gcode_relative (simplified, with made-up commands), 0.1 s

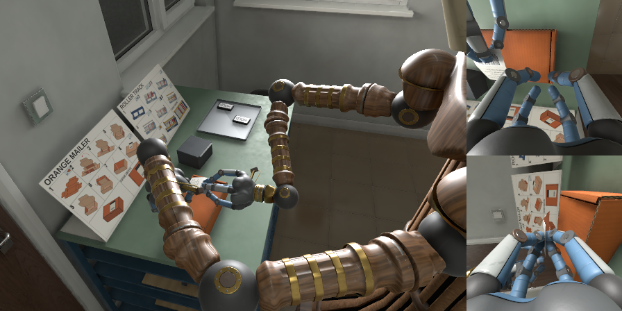R 703 -31 951, 99 -8 -14, -4 71 -70, 1, tips 0 -10 177, 11 0 179, 0 11 179, -11 1 178. L 772 91 961, -2 -17 -99, -65 75 -12, 29, tips 0 24 179, 24 0 179, 0 -24 179, -24 0 179. Base. Camera 410 681 1783, 20 -72 -67, -97 -25 -2

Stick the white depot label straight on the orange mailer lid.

T1 G91 G1 X0.0 Y0.0 Z0.0 A0.0 B0.0 C0.0 S0.0
T2 G91 G1 X0.0 Y0.0 Z0.0 A0.0 B0.0 C0.0 S29.6
